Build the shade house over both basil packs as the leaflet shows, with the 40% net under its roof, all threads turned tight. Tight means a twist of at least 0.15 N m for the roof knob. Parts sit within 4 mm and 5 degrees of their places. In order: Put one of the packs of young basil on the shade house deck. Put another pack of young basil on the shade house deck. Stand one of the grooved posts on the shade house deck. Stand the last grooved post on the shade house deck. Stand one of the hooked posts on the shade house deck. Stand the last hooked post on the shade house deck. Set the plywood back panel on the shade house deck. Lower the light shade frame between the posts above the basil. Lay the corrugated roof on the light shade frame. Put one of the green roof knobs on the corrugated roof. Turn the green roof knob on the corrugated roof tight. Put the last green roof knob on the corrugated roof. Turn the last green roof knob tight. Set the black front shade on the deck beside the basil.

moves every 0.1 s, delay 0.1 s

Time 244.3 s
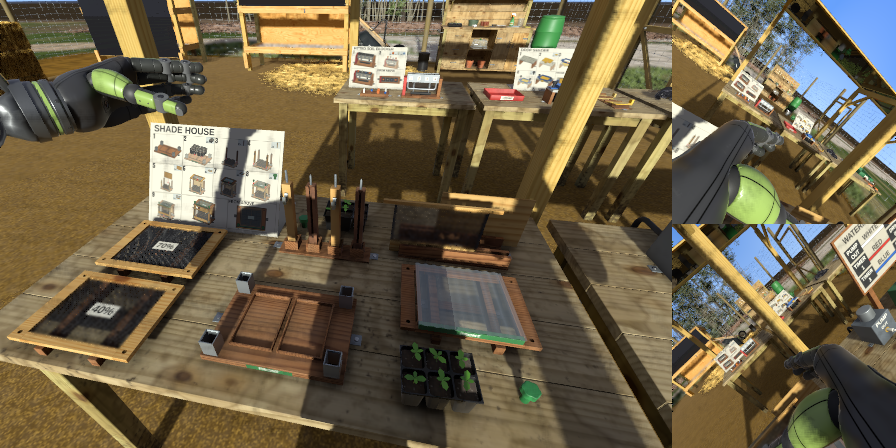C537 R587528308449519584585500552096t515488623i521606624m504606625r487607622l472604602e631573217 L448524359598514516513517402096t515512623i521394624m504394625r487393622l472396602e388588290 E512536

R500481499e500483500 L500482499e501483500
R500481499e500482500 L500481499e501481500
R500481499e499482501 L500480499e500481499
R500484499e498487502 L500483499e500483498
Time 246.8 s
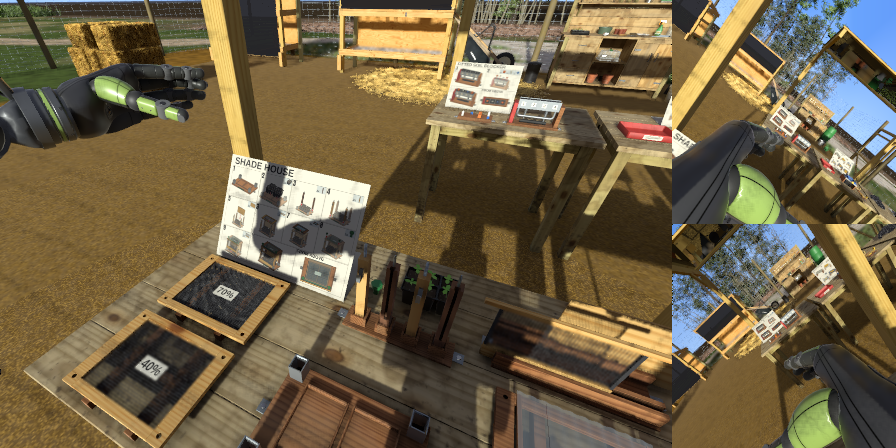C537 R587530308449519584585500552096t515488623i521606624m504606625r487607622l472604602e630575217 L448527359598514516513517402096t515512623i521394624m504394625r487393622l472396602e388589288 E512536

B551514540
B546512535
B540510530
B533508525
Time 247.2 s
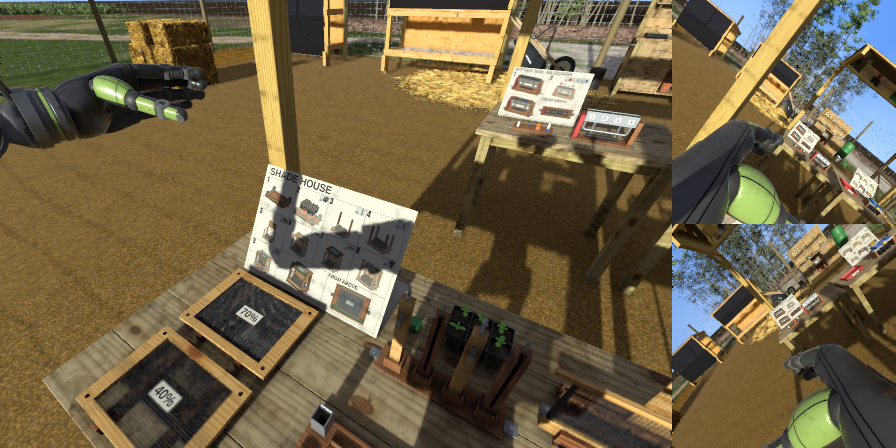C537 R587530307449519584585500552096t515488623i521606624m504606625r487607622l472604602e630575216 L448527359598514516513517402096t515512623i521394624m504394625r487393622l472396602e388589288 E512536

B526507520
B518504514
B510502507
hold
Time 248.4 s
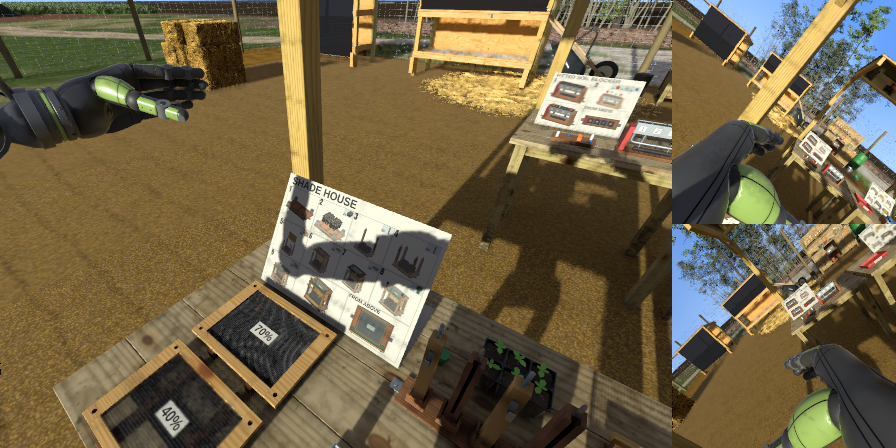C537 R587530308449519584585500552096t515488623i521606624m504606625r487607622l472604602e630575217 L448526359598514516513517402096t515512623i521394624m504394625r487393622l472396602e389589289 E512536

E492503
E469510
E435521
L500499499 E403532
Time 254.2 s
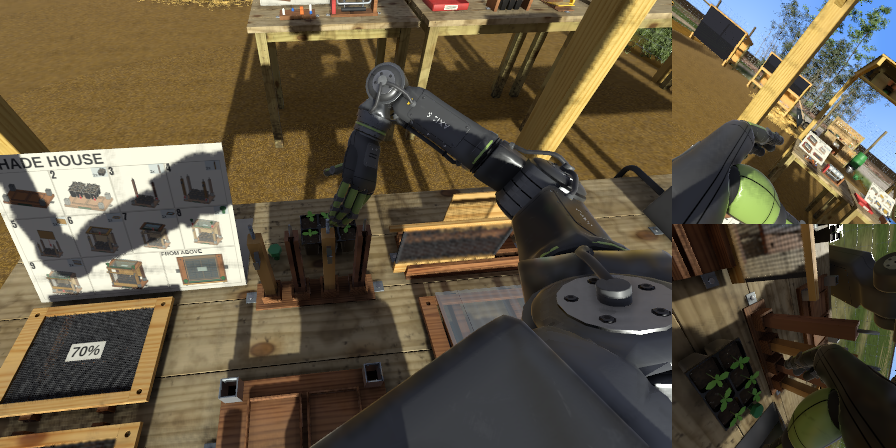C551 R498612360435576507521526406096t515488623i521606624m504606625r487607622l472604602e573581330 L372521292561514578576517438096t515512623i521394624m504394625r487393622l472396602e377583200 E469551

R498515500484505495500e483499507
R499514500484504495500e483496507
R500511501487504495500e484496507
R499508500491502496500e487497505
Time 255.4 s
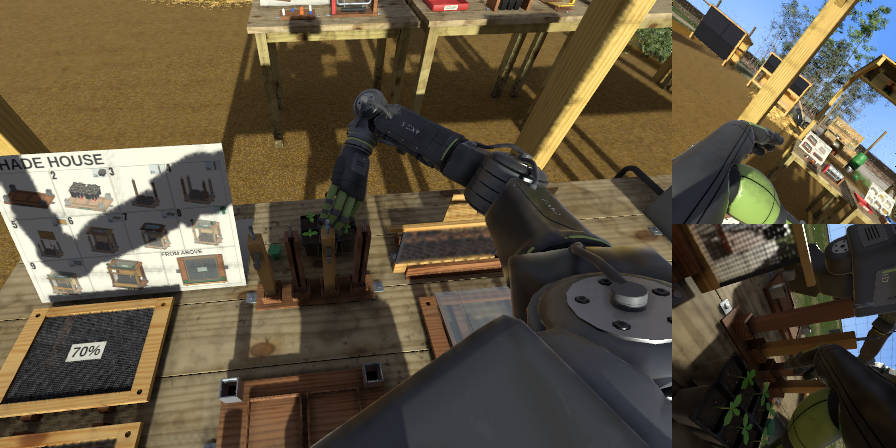C551 R496624360444582486512491401096t515488623i521606624m504606625r487607622l472604602e561581333 L372521292561514578576517438096t515512623i521394624m504394625r487393622l472396602e377583200 E469551

R496526500
R499522500
R501518499
R501509499
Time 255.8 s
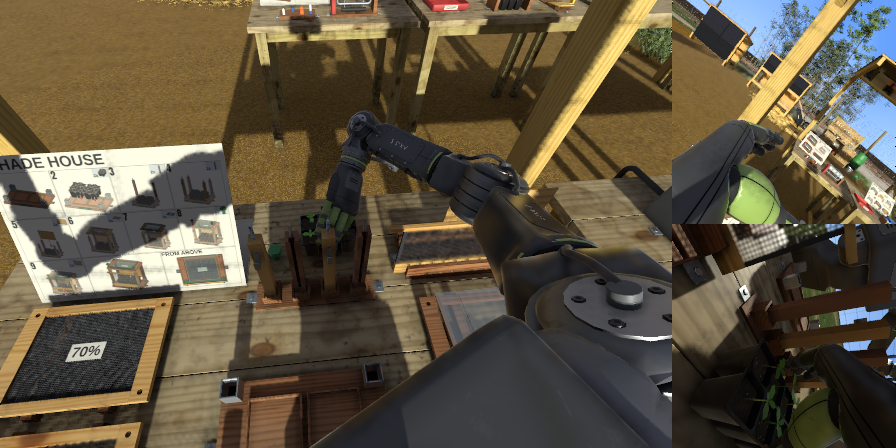C551 R494635360443581486511491401096t515488623i521606624m504606625r487607622l472604602e557585333 L372521292561514578576517438096t515512623i521394624m504394625r487393622l472396602e377583200 E469551

R501502499
hold
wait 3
R501498499
R501497499
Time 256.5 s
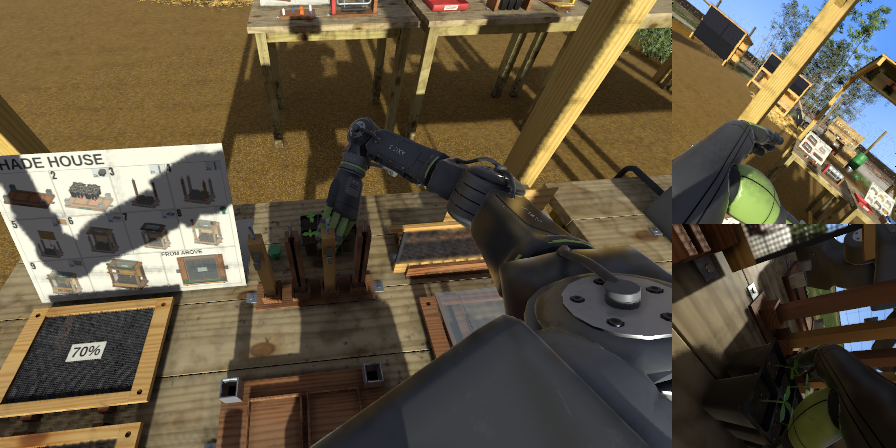C551 R494638360443581486511491401096t515488623i521606624m504606625r487607622l472604602e556586332 L372521292561514578576517438096t515512623i521394624m504394625r487393622l472396602e377583200 E469551

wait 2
R501499499
hold
R501501499
R500503500
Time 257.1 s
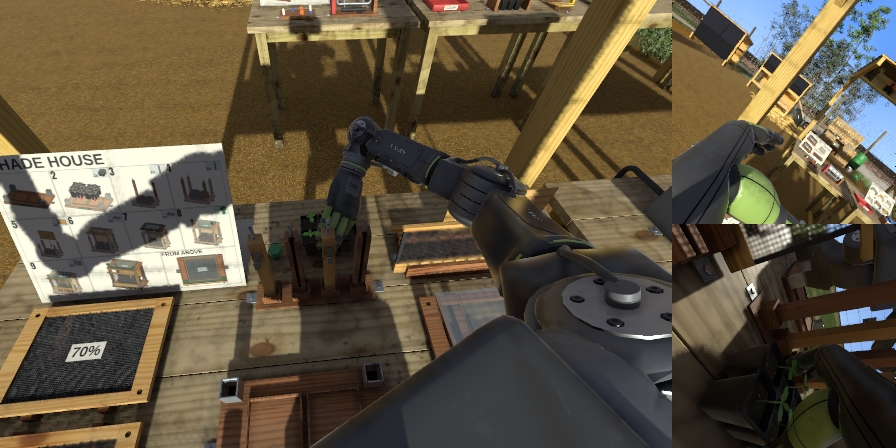C551 R494638360443581486511491401096t515488623i521606624m504606625r487607622l472604602e557586332 L372521292561514578576517438096t515512623i521394624m504394625r487393622l472396602e377583200 E469551

hold
R500500499
hold
hold
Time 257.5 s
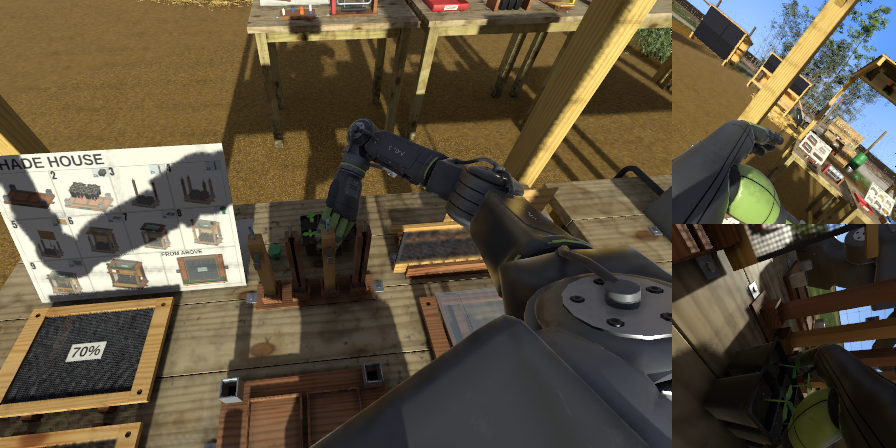C551 R494639360443581486511491401096t515488623i521606624m504606625r487607622l472604602e556586332 L372521292561514578576517438096t515512623i521394624m504394625r487393622l472396602e377583200 E469551

Rt500502501i500498501m500498500r500498500l500498501
Rt500512501i500488501m500488500r500488500l500491505
Rt500511501m500488500r500488500l500492504
Rt500513500i500491500m500488500r500489500l501493503
Rt500497500i500505500m500488500r500488500l501490503
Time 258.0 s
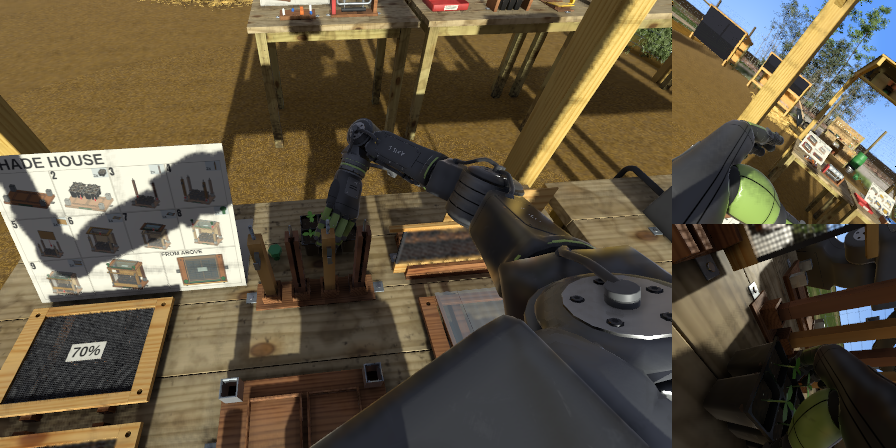C551 R494639360443581486511491401082t515498624i521595625m504595625r488595622l472595607e556586332 L372521292561514578576517438096t515512623i521394624m504394625r487393622l472396602e377583200 E469551

Rt500508501i500496501m500499500r500496500l500498501
Rt500521501i500489501m500497500
Rt501535499i500482500m500496499
Rt501530499m500492500
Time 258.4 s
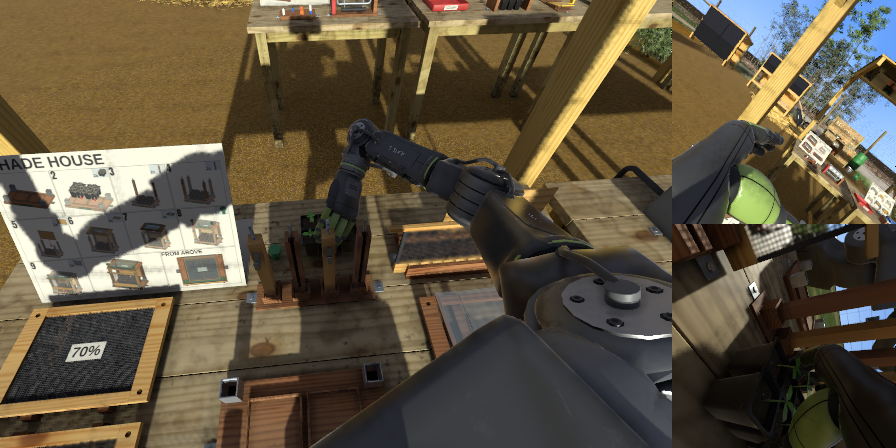C551 R494639360443581486511491401077t515502625i521594626m504595625r488589622l473591609e556586332 L372521292561514578576517438096t515512623i521394624m504394625r487393622l472396602e377583200 E469551

Rt501528498i499483500m500488499r500499500l500499500
Ri499483501m500487499
hold
Rr500496500
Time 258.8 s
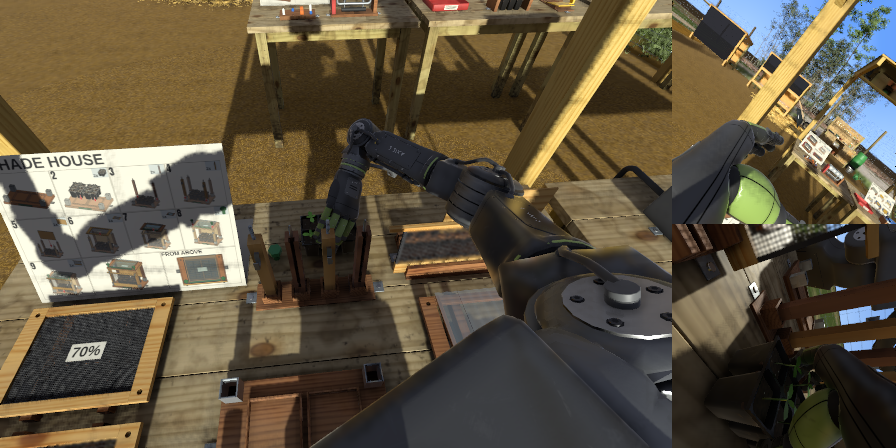C551 R494639360443581486511491401075t516504624i521593625m504595625r487589622l473590609e556586332 L372521292561514578576517438096t515512623i521394624m504394625r487393622l472396602e377583200 E469551

hold
R501491499
R501482499
R501476500r500502500
R501475500
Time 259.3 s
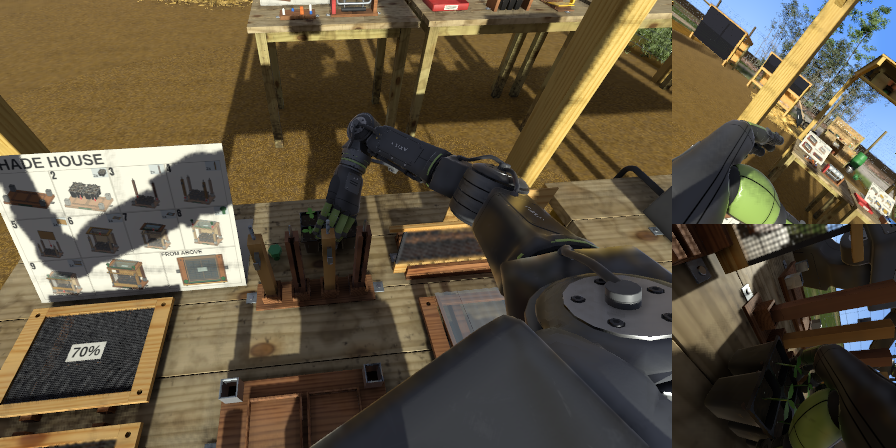C551 R494634360443581486511491401075t516504624i521593625m504595625r487587622l473590609e557585332 L372521292561514578576517438096t515512623i521394624m504394625r487393622l472396602e377583200 E469551

R501482499
R500492499499500500500t499527499r501498500
hold
hold
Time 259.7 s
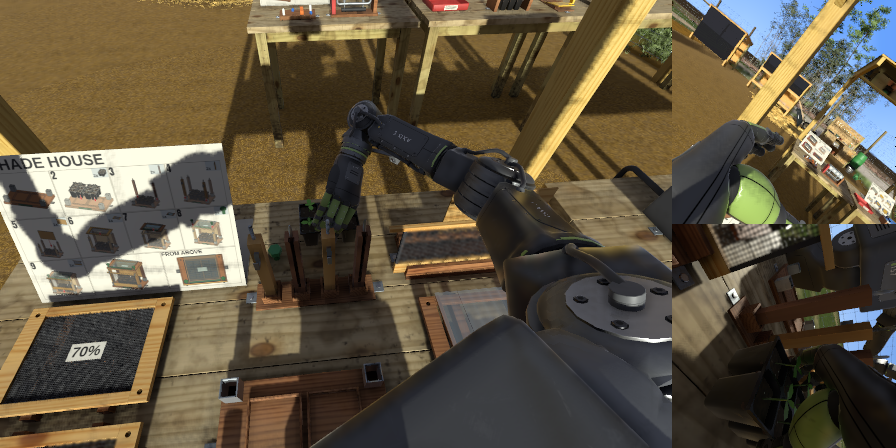C551 R494629360443581486511490401075t515504625i521593625m504595625r487588622l473590609e559583333 L372521292561514578576517438096t515512623i521394624m504394625r487393622l472396602e377583200 E469551

R500486498500504500500t500528498r501500500
R499472496500509500500
R496461492501513500500
R491456488501516500500
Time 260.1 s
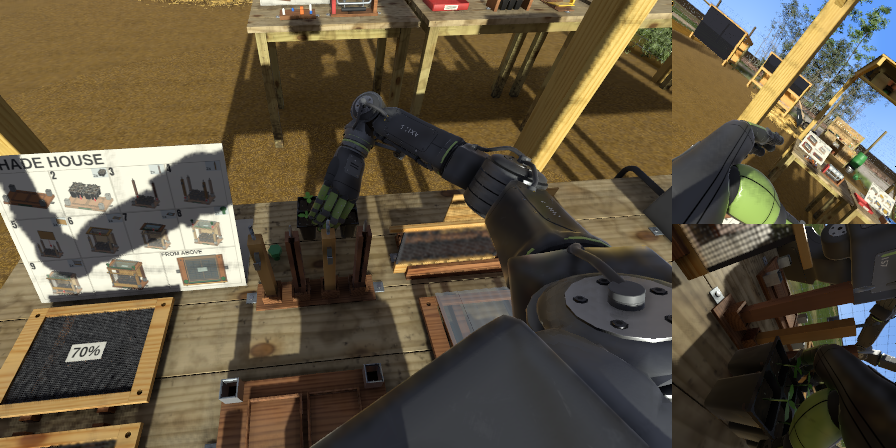C551 R493621359443581491503490401075t515504624i521593625m504595625r488587622l473590609e562582333 L372521292561514578576517438096t515512623i521394624m504394625r487393622l472396602e377583200 E469551

R487454485500517500500
R485454484499517501500
R484455483500516501500
R483455482500516501500
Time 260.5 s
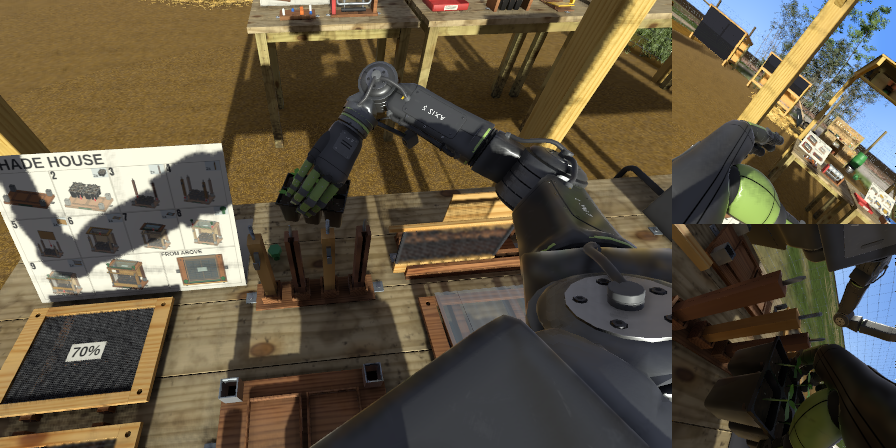C551 R487602354442582506478491403075t515504624i521593625m504595625r488587622l473590609e572577331 L372521292561514578576517438096t515512623i521394624m504394625r487393622l472396602e377583200 E469551

R483455480500517501500
R484456479500517501500
R486456477500517500500
R488459476500516500500
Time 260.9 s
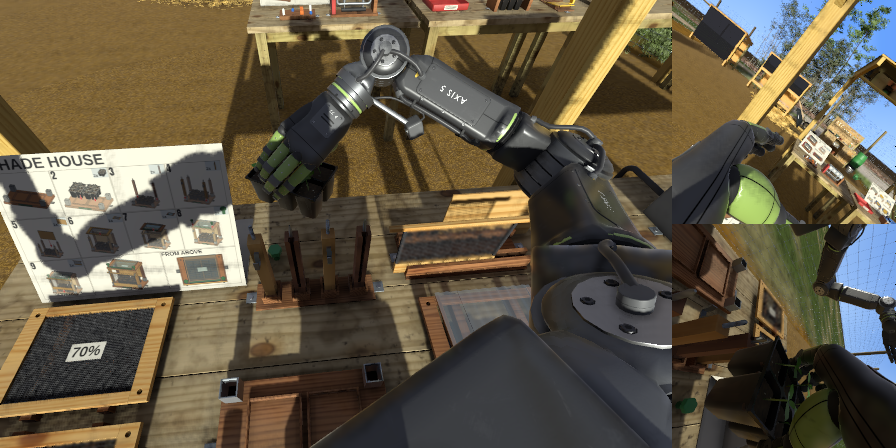C551 R479583346446581520454491412075t515504624i521593625m504595625r488587622l473590609e577571331 L372521292561514578576517438096t515512623i521394624m504394625r487393622l472396602e377583200 E469551

R491466479500514501500
R495475484499510501500
R498486491499505501500
hold
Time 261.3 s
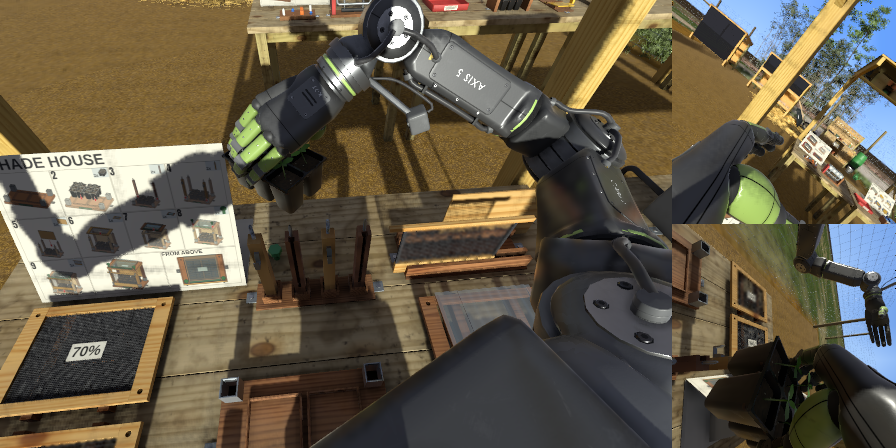C551 R476570338450581529439491421075t515504624i521593625m504595625r488587622l473590609e578565333 L372521292561514578576517438096t515512623i521394624m504394625r487393622l472396602e377583200 E469551

hold
hold
Rt501527499r499500500
hold
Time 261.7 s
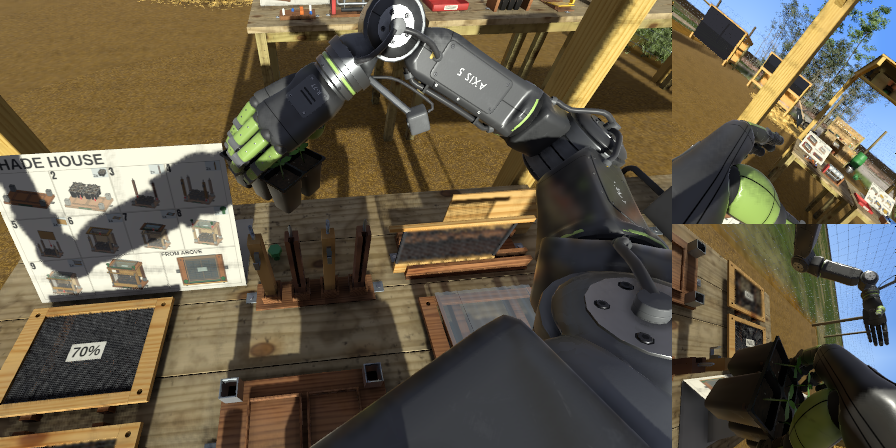C551 R476570338450581529439490422075t515504624i521593625m504595625r488587622l473590609e578565332 L372521292561514578576517438096t515512623i521394624m504394625r487393622l472396602e377583200 E469551

B497501498
B490504490
R502498498 B479509480
B468513469
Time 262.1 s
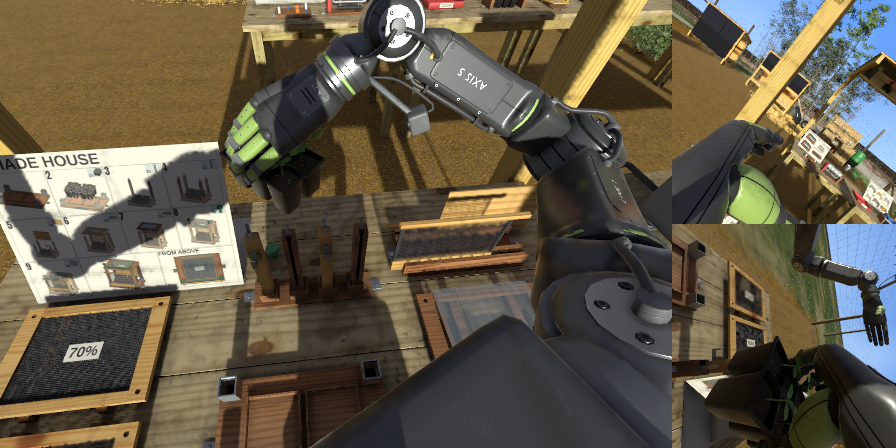C551 R476570338450582529439490422075t515504625i521593625m504595625r487587621l473590609e577565332 L372522291561514578576517438096t515512623i521394624m504394625r487393622l472396602e377583198 E469551

B458517461
B450521453
B445524448
B442525444
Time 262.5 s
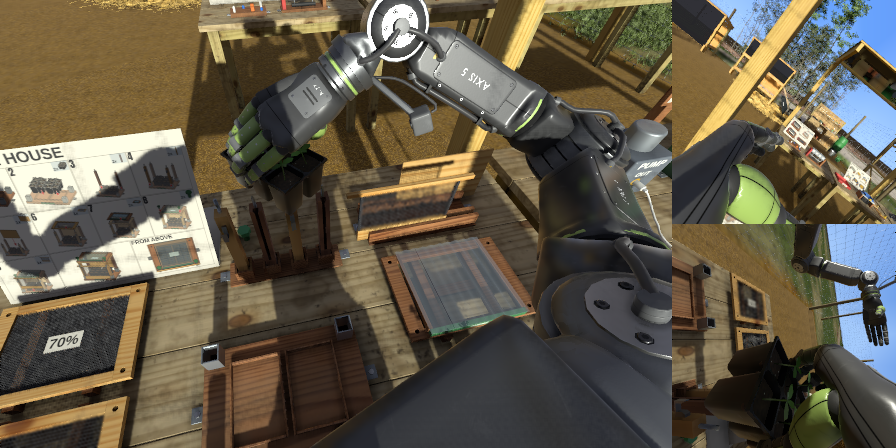C551 R476570337449581529439490422075t515504625i521593625m504595625r487587621l473590609e575564336 L372521291561514578576517438096t515512623i521394624m504394625r487393622l472396602e376583200 E469551

B441526443
B443526444
B446524447
B450522452
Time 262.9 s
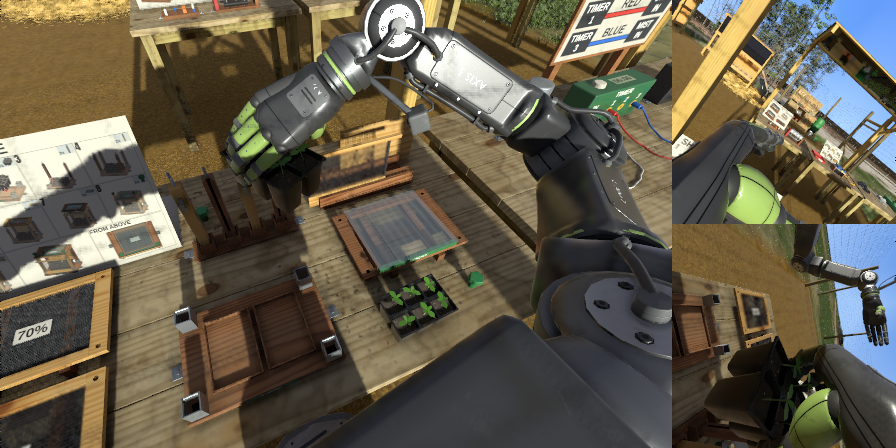C551 R476570338449581529439490422075t515504625i521593625m504595625r487587621l473590609e574565338 L372521292561514578576517438096t515512623i521394624m504394625r487393622l472396602e376583201 E469551

B456518459
B466514468
B476510477
B487505488
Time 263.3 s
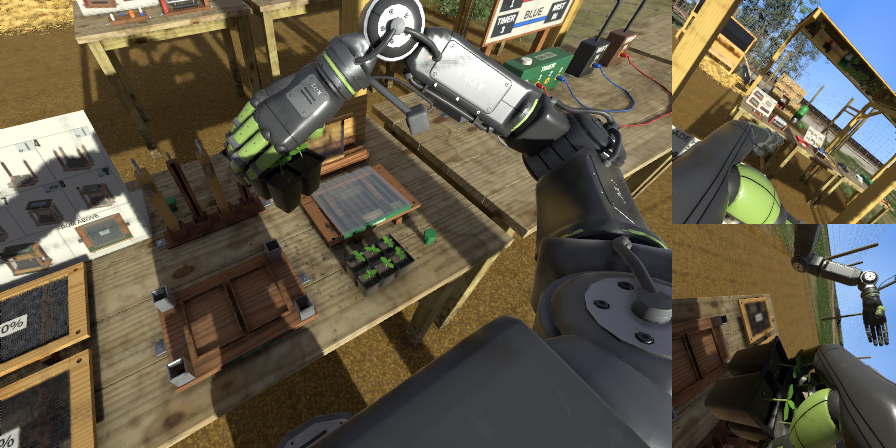C551 R475570339449581530439490422075t515504625i521593625m504595625r487587621l473590609e576565336 L372521292561513578576517438096t515512623i521394624m504394625r487393622l472396602e376584202 E469551

hold
hold
hold
hold
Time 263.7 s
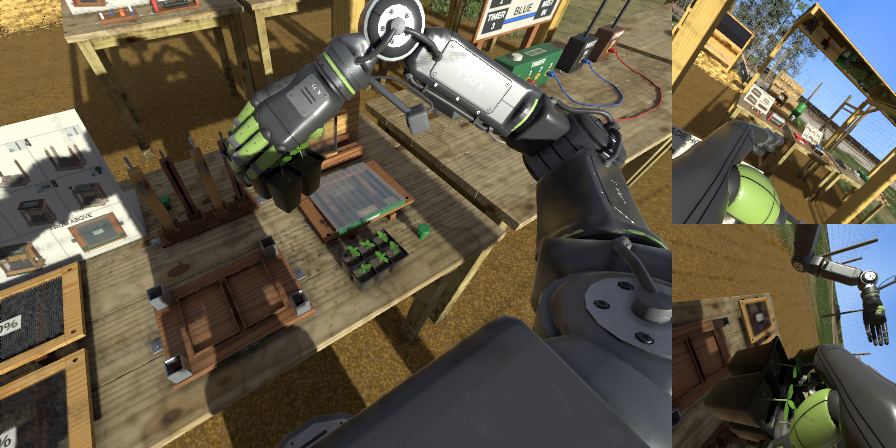C551 R476570338450581529439490422075t515504625i521593625m504595625r487587621l473590609e578565332 L372521292561514578576517438096t515512623i521394624m504394625r487393622l472396602e377583200 E469551

hold
hold
hold
hold
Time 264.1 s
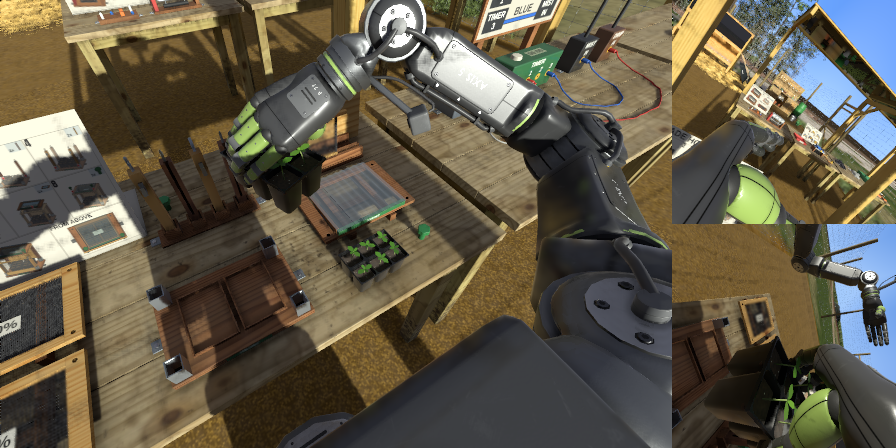C551 R476570338450581529439490422075t515504625i521593625m504595625r487587621l473590609e578565333 L372521292561514578576517438096t515512623i521394624m504394625r487393622l472396602e377583200 E469551

hold
hold
R495508494
R487518489500501500500
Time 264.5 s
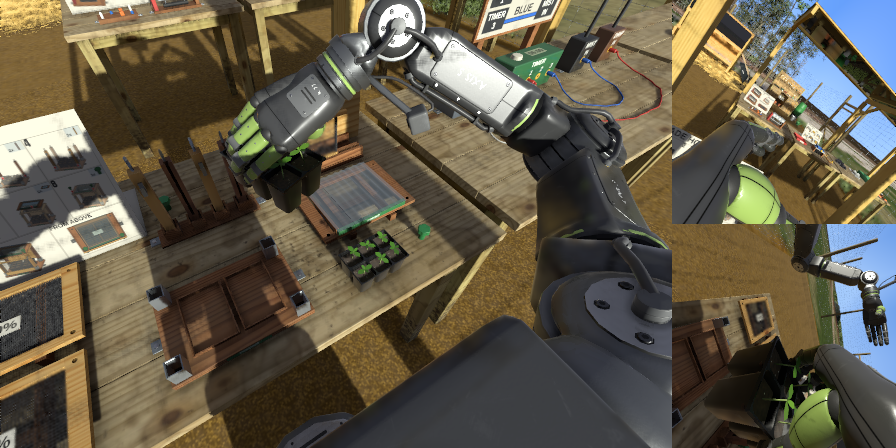C551 R475570338450581529439490422075t515504625i521593625m504595625r487587621l473590609e578565332 L372521292561514578576517438096t515512623i521394624m504394625r487393622l472396602e377583200 E469551

R480528485500502500500
R477532483500502501500
R475535481500503501500
R475535481500504500500
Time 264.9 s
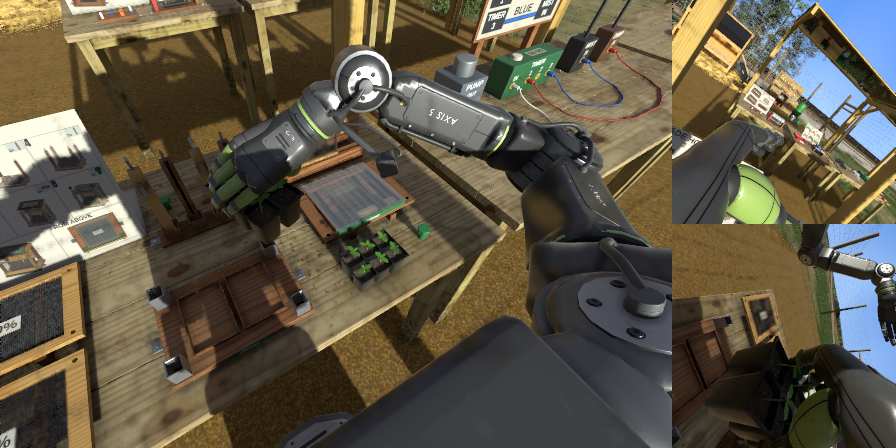C551 R466584332451581530436490424075t515504625i521593625m504595625r487587621l473590609e574570333 L372521292561514578576517438096t515512623i521394624m504394625r487393622l472396602e377583200 E469551

R476535480500505500500
R476535480500506501500
R476534480500506501500
R476534481500507501500
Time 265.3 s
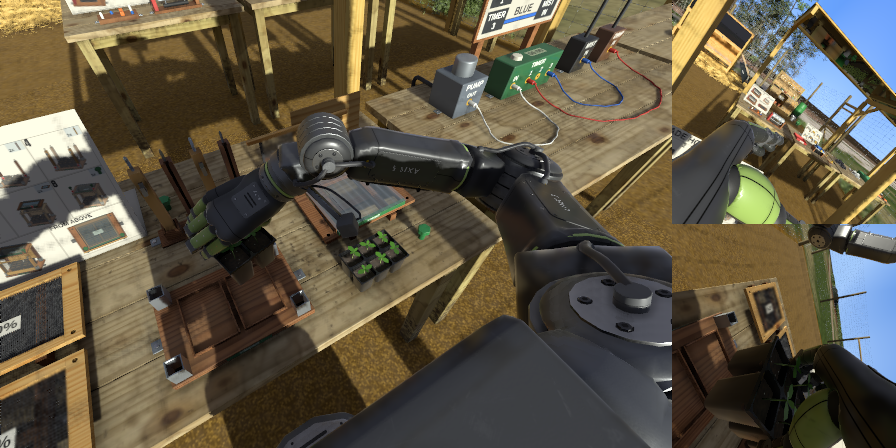C551 R455600324453582534430490429075t515504625i521593625m504595625r487587621l473590609e566578333 L372521292561514578576517438096t515512623i521394624m504394625r487393622l472396602e377583200 E469551

R476535481500509501500
R476535480500509501500
R475534479500510501500
R475531480500511501500
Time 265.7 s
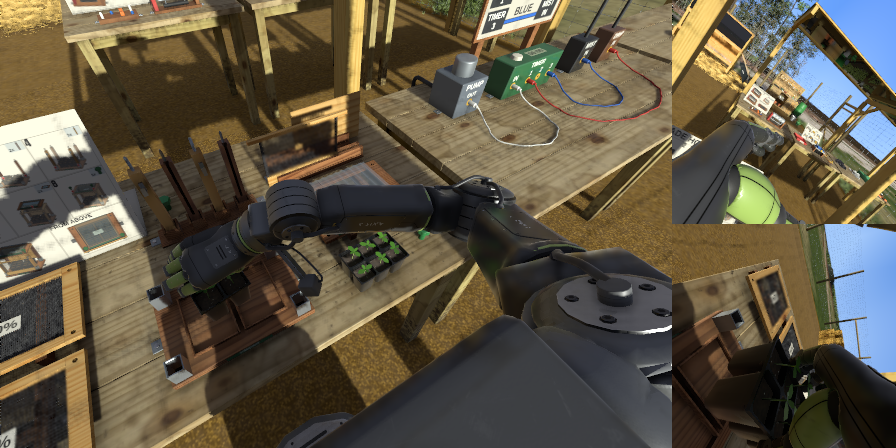C551 R444616317458582539422489438075t515504625i521593625m504595625r487587621l473590609e555591330 L372521292561514578576517438096t515512623i521394624m504394625r487393622l472396602e377583200 E469551

R479525483500510501500e475538473
R485518488500508501500e481533472
R493510494t501527498i499482501r501500500e489520482
R499502499
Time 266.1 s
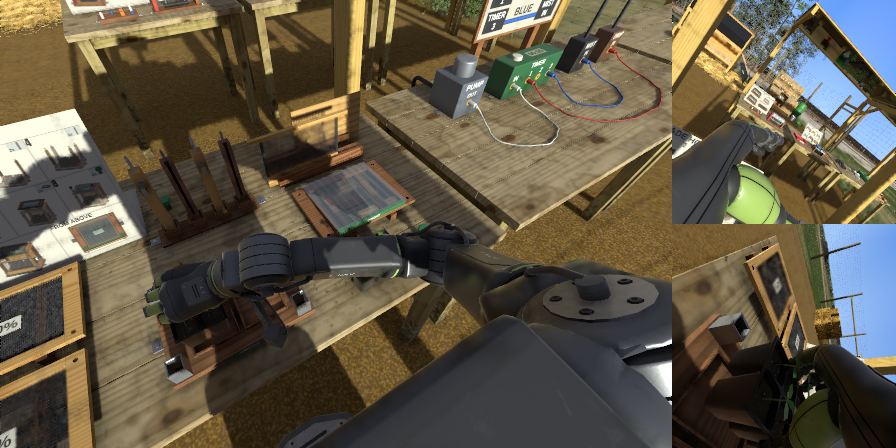C551 R436627310463582544415488449075t515504625i521593625m504595625r487587621l473590609e545606320 L372521292561514578576517438096t515512623i521394624m504394625r487393622l472396602e377583200 E469551

hold
hold
hold
hold
R500504502500500499500e498505494
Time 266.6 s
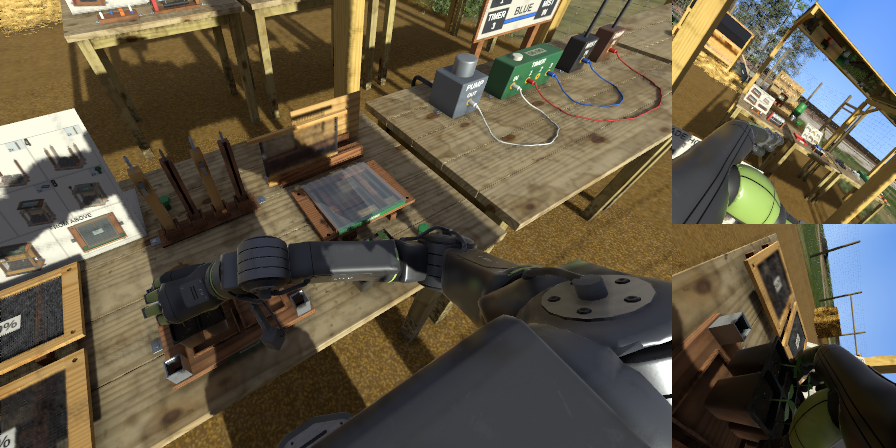C551 R435627311463581544415488449075t515504624i521593625m504595625r487587621l473590609e544608318 L372521292561514578576517438096t515512623i521394624m504394625r487393622l472396602e377583200 E469551

R500510505500500498500e498509490
R501511504
R501509501
R501508500
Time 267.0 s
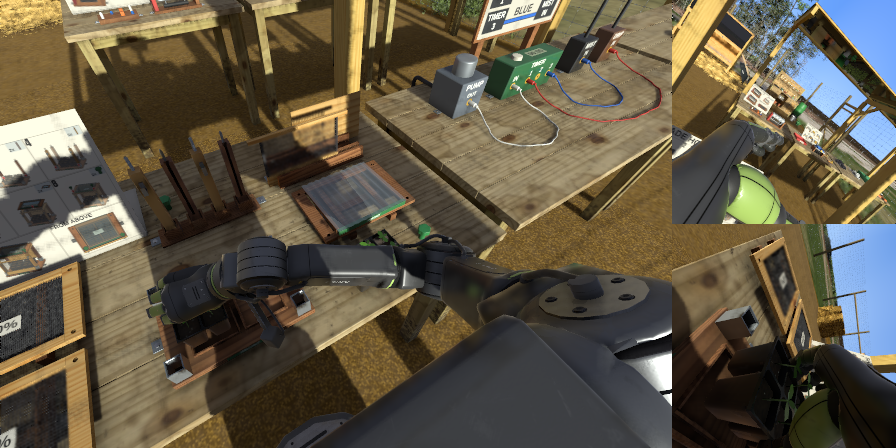C551 R435630312464582544414490449075t515504624i521593625m504595625r488587621l473590609e544611315 L372521292561514578576517438096t515512623i521394624m504394625r487393622l472396602e377583200 E469551

R501507500
R501506500
R501506499
R502504499
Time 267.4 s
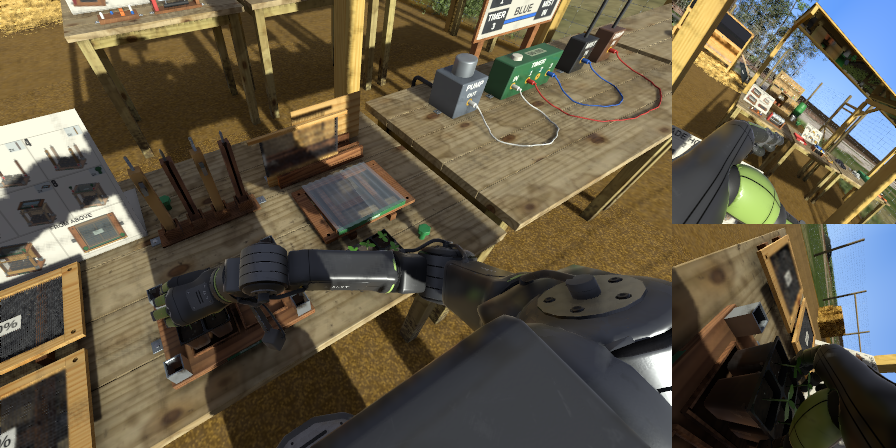C551 R435634312464582544414490449075t515504624i521593625m504595625r488587621l473590609e545612314 L372521292561514578576517438096t515512623i521394624m504394625r487393622l472396602e377583200 E469551

hold
hold
R501499500
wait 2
Rt500514500i500491501m500494500
R500500499t499500500i500500501m500499500
Rt500498500i500502500m500502500r500502500l500502500
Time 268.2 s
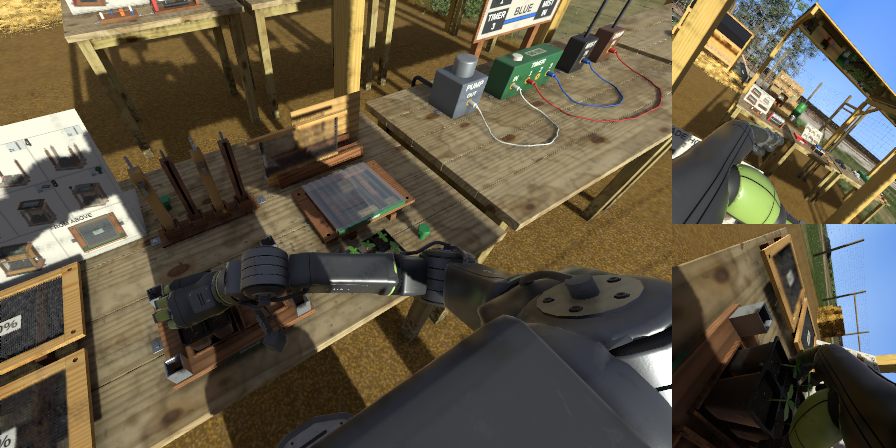C551 R435636312464582544414490449075t515503624i521593625m504595625r487587621l473590609e545612313 L372521292561514578576517438096t515512623i521394624m504394625r487393622l472396602e377583200 E469551

R500499499t500497500i500503500m500504500r500505500l500504499
Rt501490500i500508500m500510500r500517500l500512494
R500499499t501488499i500508500m500509500l500510495
R500499499t501490498i500505499m500504500
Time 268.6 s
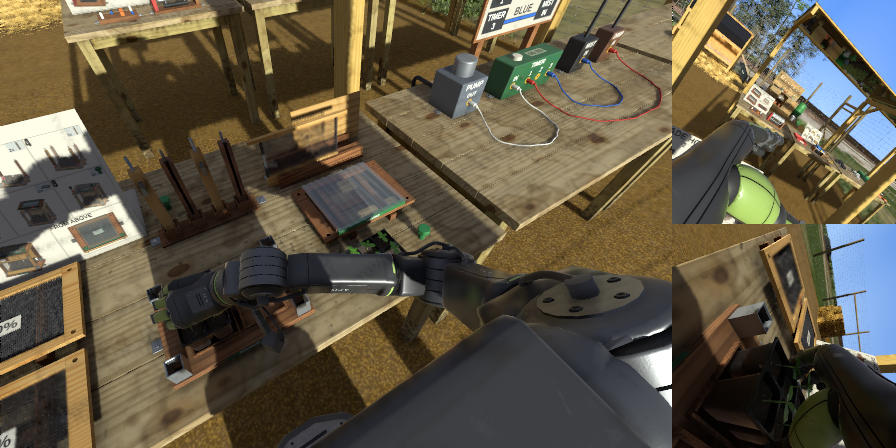C551 R434636312464582544414490449089t515496624i521599626m504600625r487595622l472596607e544612313 L372521292561514578576517438096t515512623i521394624m504394625r487393622l472396602e377583200 E469551

R500499499t501495498r500503500l499505497
R500495499t500498499
R501491499t500502501l499504498
R501485500t499503501
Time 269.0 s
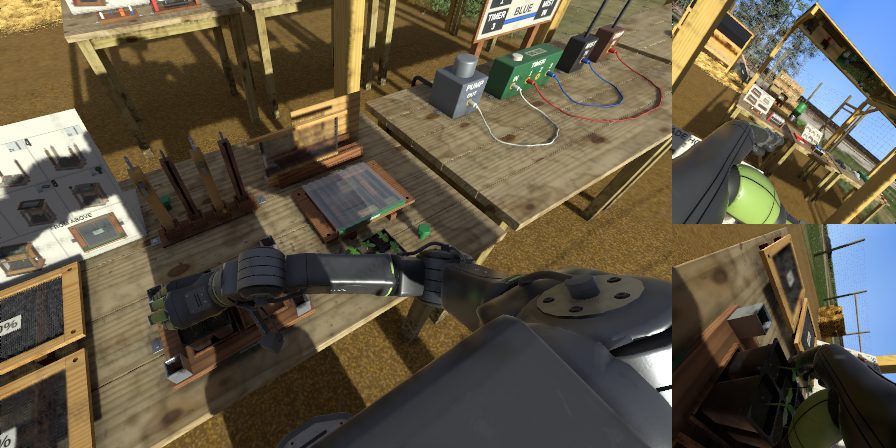C551 R434635312464582544414490449096t516486622i521604625m504604625r487605622l473600605e544612313 L372521292561514578576517438096t515512623i521394624m504394625r487393622l472396602e377583200 E469551

R501480500t500503501
R502473500e493490510
R502466500e490487513
R501462500e487486513
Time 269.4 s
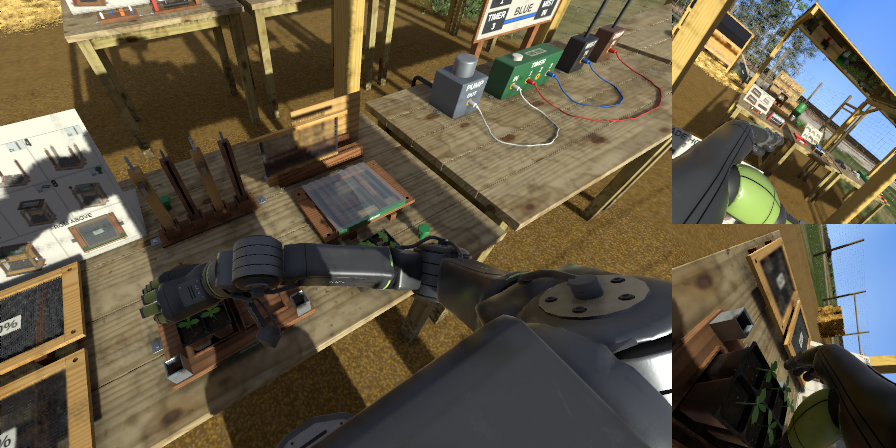C551 R434627312464582544414490449096t515489623i521604625m504604625r487605622l472603603e542610316 L372521292561514578576517438096t515512623i521394624m504394625r487393622l472396602e377583200 E469551

R501461499e485486513
R501464500
R502472500
R502483500
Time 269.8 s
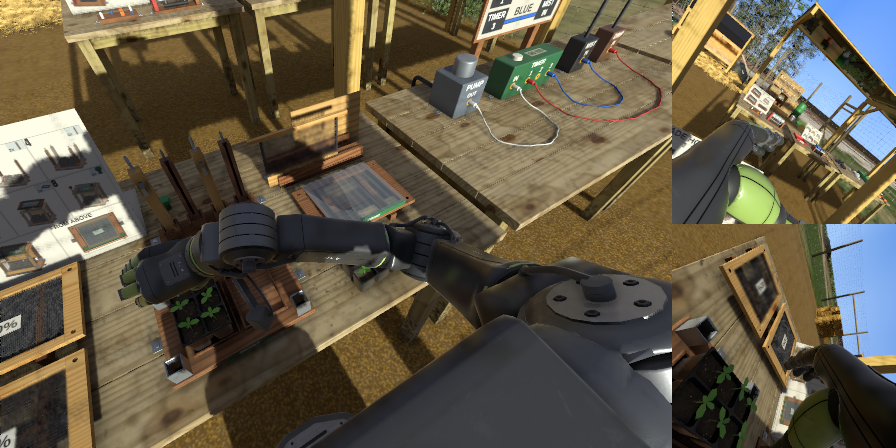C551 R434611312464582544414490449096t515489623i521604625m504604625r487605622l472603603e537604321 L372521292561514578576517438096t515512623i521394624m504394625r487393622l472396602e377583200 E469551

hold
hold
hold
R501499499
R501499498499499500500
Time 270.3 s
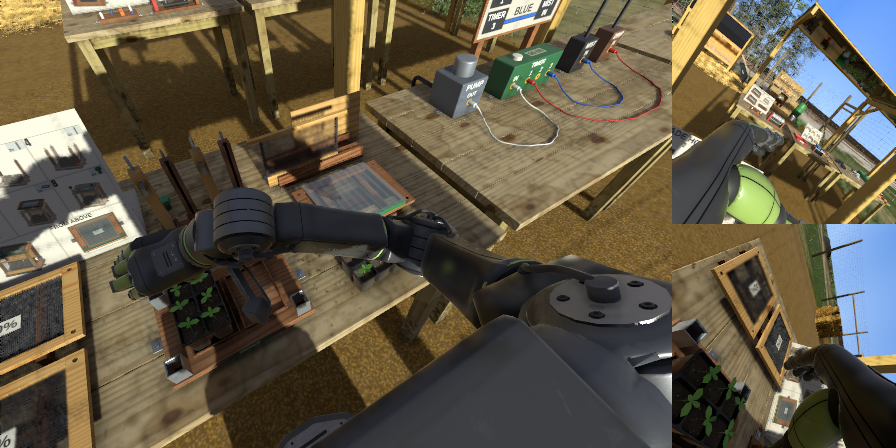C551 R434607312464582544414490449096t515489623i521604625m504604625r487605622l472603603e535603322 L372521292561514578576517438096t515512623i521394624m504394625r487393622l472396602e377583200 E469551

R500498496498498501500
R500497493496497503500e503497502
R500496490494495504500e505496503
R500494488492493505500e506497503
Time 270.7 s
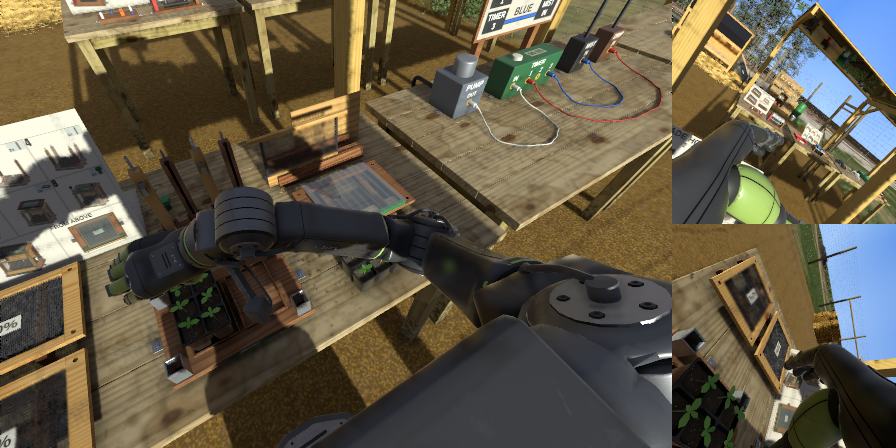C551 R433606309460583539417485447096t515489623i521604625m504604625r487605622l472603603e536603323 L372521292561514578576517438096t515512623i521394624m504394625r487393622l472396602e377583200 E469551

R499492486490492506500e506498503
R499489485489492507500e507497503
R500486484487493508500e509496503
R501482485484493510500e511496504
